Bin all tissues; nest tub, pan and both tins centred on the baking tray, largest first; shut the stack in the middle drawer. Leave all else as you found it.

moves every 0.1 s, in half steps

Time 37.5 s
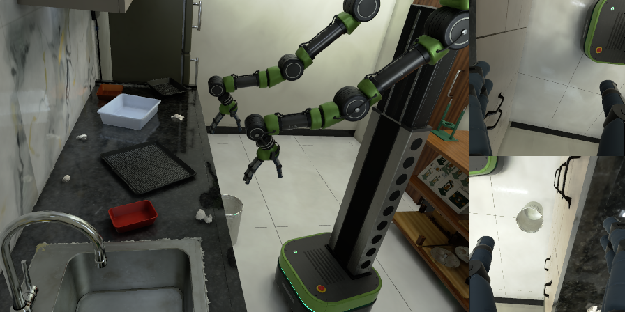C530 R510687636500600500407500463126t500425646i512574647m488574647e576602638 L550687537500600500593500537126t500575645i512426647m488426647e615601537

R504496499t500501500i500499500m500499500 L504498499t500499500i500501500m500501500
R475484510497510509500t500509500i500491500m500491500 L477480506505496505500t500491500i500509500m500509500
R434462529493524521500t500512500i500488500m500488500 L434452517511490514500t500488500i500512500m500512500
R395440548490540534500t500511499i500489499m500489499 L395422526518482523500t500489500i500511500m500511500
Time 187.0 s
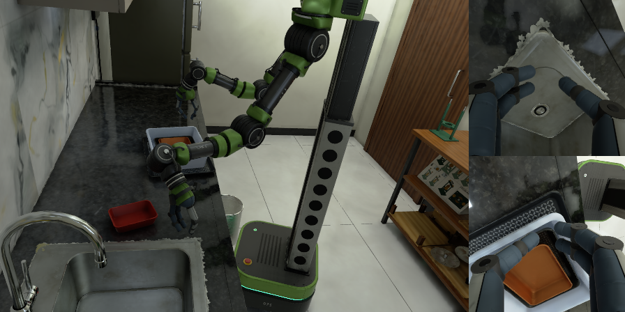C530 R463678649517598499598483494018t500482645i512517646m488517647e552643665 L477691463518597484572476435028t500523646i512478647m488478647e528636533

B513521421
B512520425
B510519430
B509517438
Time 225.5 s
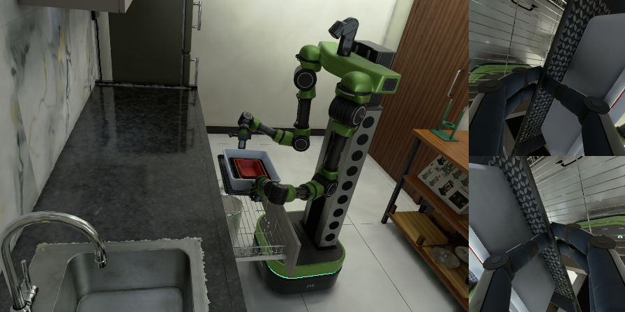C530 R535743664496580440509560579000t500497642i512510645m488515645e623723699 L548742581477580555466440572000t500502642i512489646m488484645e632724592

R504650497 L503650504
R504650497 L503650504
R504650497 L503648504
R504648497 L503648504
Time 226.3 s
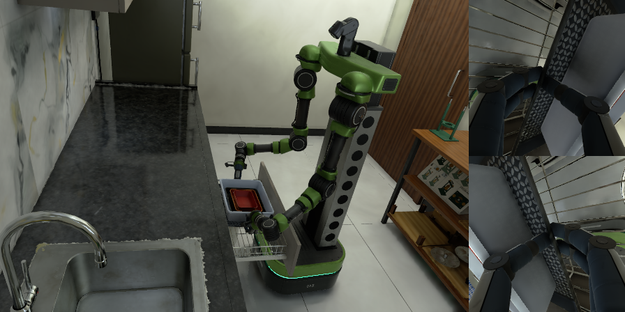C530 R535792664496580440509560579000t500497642i512510645m488515645e617724700 L548791581477580556466440572000t500502642i512489646m488484645e628724588

R504630499 L503632504
R504598499 L503600506t500490495m500523489
R502568498502500500500 L503568506
R502550500504500499500 L503550504496500499500
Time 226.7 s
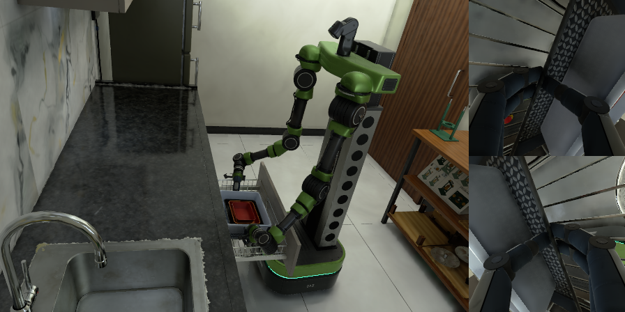C530 R535810664496580440509560579000t500496643i512509645m488514645e607724701 L549810581477580555466440572000t500502642i512490645m488484645e619722580

R502538500 L503536504
hold
Rt500512494m500479490 L500508502
R500500498
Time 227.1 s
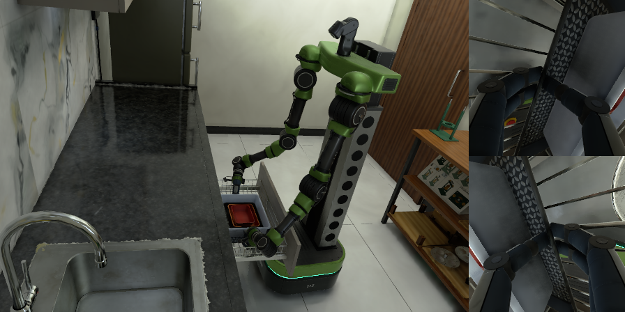C530 R535815665496581441509559580000t500496644i512509645m488513644e604724702 L549815581477581554466441574000t500503643i512490645m488486644e616721578

hold
hold
R498500502502502502500t500510495i500486493m500485493 L502500500498498498500t500491496i500514493m500515494
R499500506504502501500t500503499i500495498m500495498 L501500496496498499500t500497499i500505498m500505498
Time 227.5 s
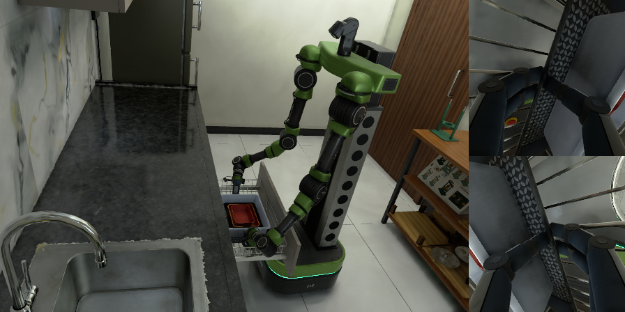C530 R535815665496581442509558581000t500495644i512509645m488512644e604724702 L549815581478582553466442574000t500504643i512490645m488487644e616721578

R498498511t500499500i500501500m500501500 L503498491t500501500i500499500m500499500
R496496513504500501500t500498500i500502500m500503500 L502496488496500499500t500501500i500498500m500497500
R494494513t500498499i500503499m500504500 L502494486t500502499i500496500m500496500
R494490515504500499500t500499499i500504500m500505500 L499490484
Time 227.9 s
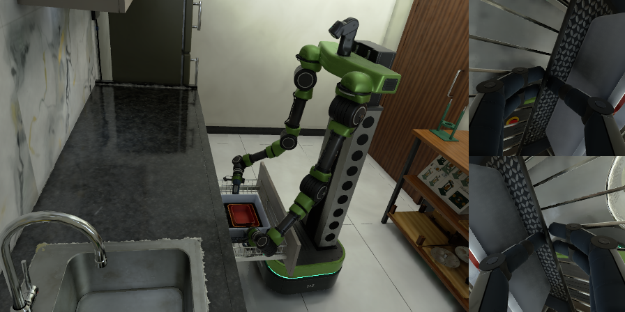C530 R535815666496583444509556582006t500489645i512511645m488514644e604724702 L549815579478583552465444575005t500509644i512488646m488485644e617721578

R495480519 L503480481m500496500
R499466520502500500500i500501500m500503500 L505466479498500500500i500498500m500496500
R501434516t500503498i500499500m500499500 L508434485t500498499
R505400507502496502500t500495501i500501501m500501502 L505398491t500505501m500500501
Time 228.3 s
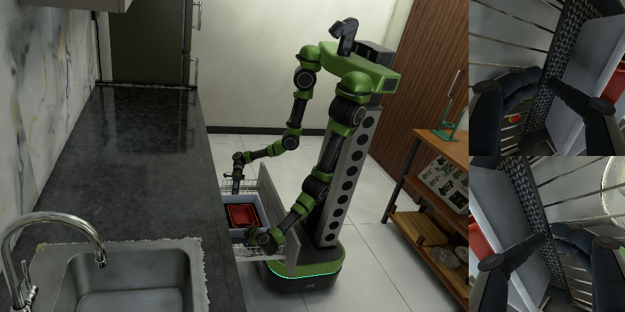C530 R534808669496583445509555583007t500491643i512513645m488517644e608724701 L549808576478583551465444575007t500508643i512486646m488481644e620722580

R517368495512482508500m500500503 L504366497t500507502i500499501
R537354482523464514500t500495502i500501501m500499502 L502346502t500507502m500502502
R559360464536448518500m500496501 L502336502t500505501m500503501
R579374450544440519500t500502499i500499500m500499499 L502332502t500508501i500494500m500498501
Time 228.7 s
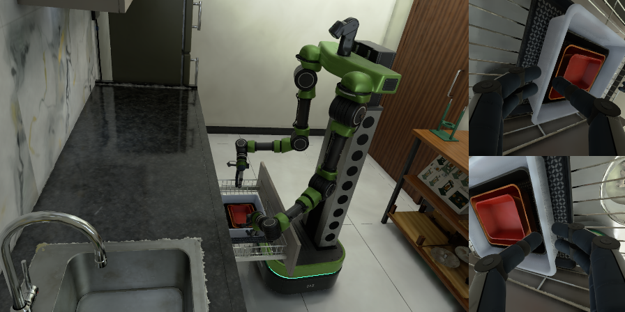C530 R539789667499588453493547588013t500485645i512514646m488516647e620724700 L549788576478583551465445576014t500515645i512485647m488482646e629724589

R595392437548436520500t500499500i500500501m500498500 L502330498t500514501i500487500m500490501
R604406430548434520500t500499500 L503330493
R612420420548434518500 L502330489
R620432415548434518500m500499500 L504340487
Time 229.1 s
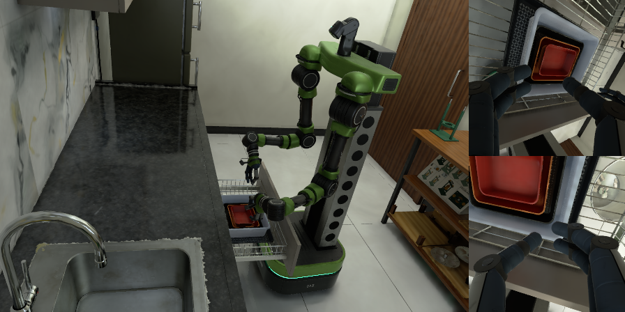C530 R556772655500599483453515587012t500485645i512514647m488515647e629722707 L550757575478583551465445576039t500529646i512473647m488473647e632724591

R625448414548436518500 L503384491
R630462415544436521500 L503434495
R634480419540438524500i500500499
R642494425537440526500
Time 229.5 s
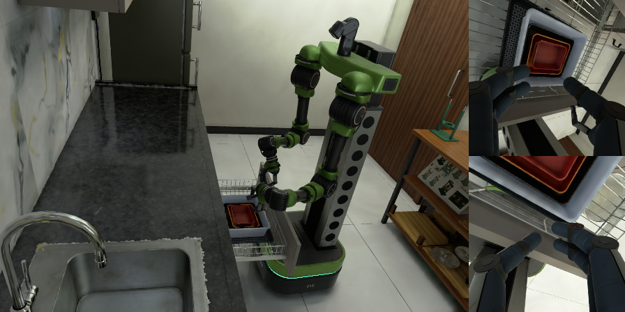C530 R576766641490599508426487566012t500485645i512514647m488514647e622722716 L550746574478583551465445576040t500529646i512472647m488473647e631724590

R646516439530442533500
R647536457523444543500
R640556478517446550500
R630574498510450559500
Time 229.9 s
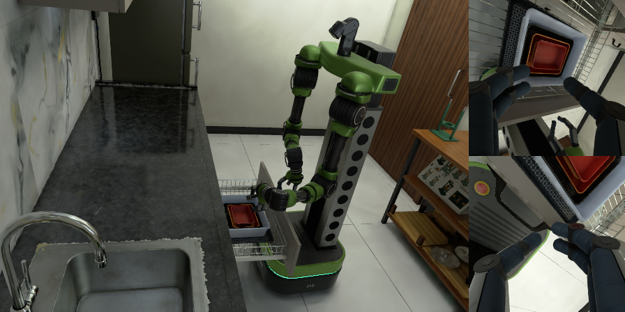C530 R598771635463592515416460537012t500485645i512514646m488514647e611723718 L550746574478583551465444575040t500529646i512472647m488473647e631724590

R606588515503454566500
R573602526498458571500
R541592526495464564500
R517562517495476541500
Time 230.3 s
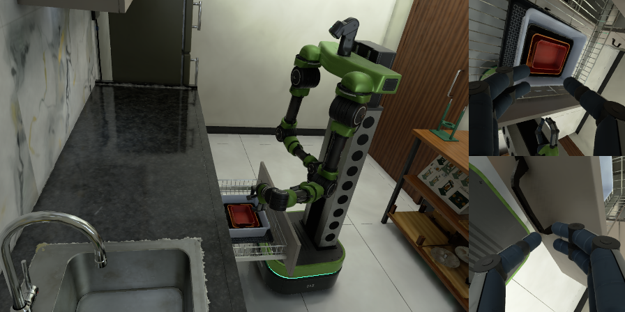C530 R609786638429570503431430520012t500485645i512514646m488514647e602723717 L550746574478583551465444575040t500529646i512472647m488473647e631724590

hold
hold
R500502502500500500500
hold
R498500500
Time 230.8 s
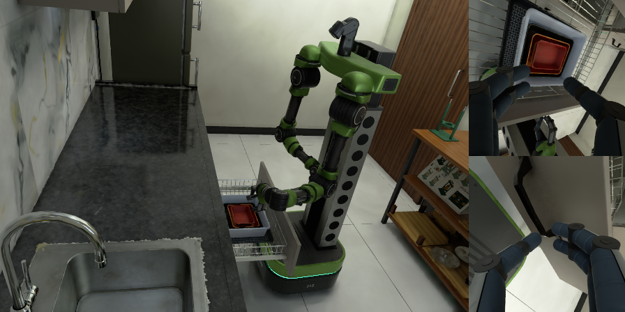C530 R609788638426567500434427518012t500485645i512514646m488514647e601723717 L550746574478583551465444575040t500529646i512472647m488473647e631724590

R479500497
R455502495
R434502493
R425502490
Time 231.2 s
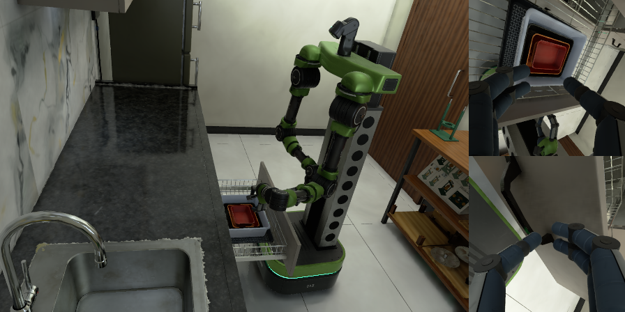C530 R602788637426567501434427518012t500485645i512514646m488514647e601722719 L550746574478583551465444575040t500529646i512472647m488473647e631724590

R417500488
R404500484
R383498481500500502500
R360500475i500506503
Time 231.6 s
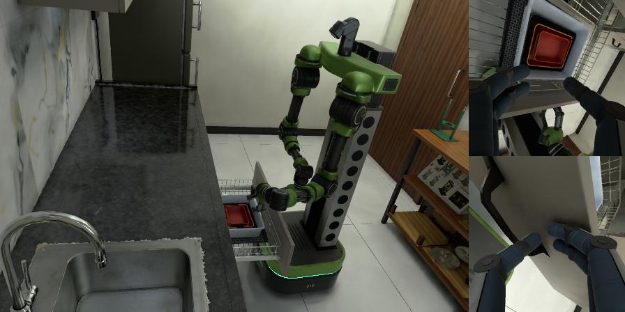C530 R589788635426567501434427518010t500485645i512509644m488514647e605722721 L550746574478583551465444575040t500529646i512472647m488473647e631724590

R347500473i500507503
R343500474i500508503
R343500474i500508503
R346500475i500508503
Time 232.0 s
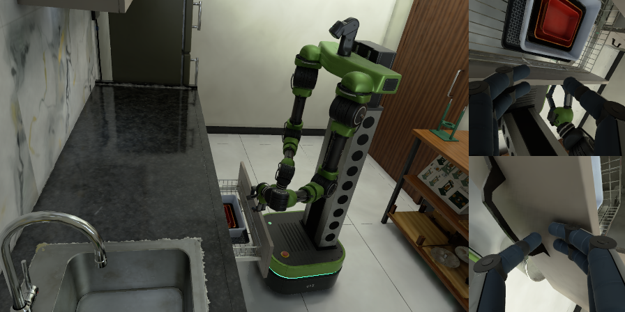C530 R562788630426567501434427518010t500485645i512510646m488514647e612723717 L550746574478583551465444575040t500529646i512472647m488473647e631724590

R348500475i500509503
R348498475i500509503
R346498475i500510503
R346498475i500511503
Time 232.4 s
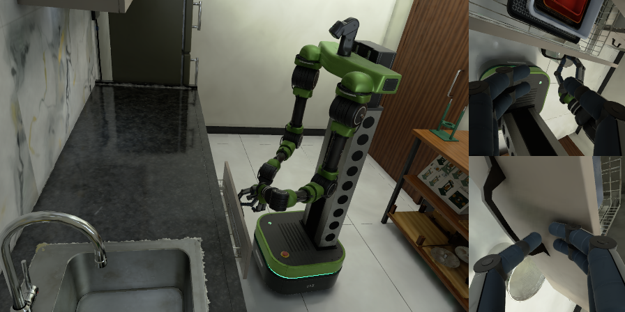C530 R538788627426567501434427518011t500485645i512511646m488514647e611724705 L550746574478583551465444575040t500529646i512472647m488473647e631724590

R345498473
R349498473i500512503
R362498475i500512503
R381496480i500512503
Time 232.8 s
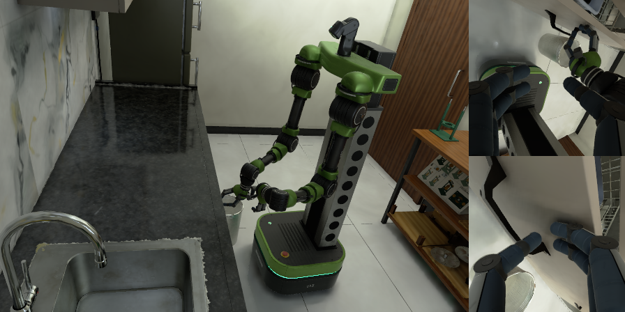C530 R514789623426567501434427518012t500485645i512513646m488514647e601723691 L550746574478583551465444575040t500529646i512472647m488473647e631724590

R406496483i500512503
R427496488
R448498491
R460498493i500508502
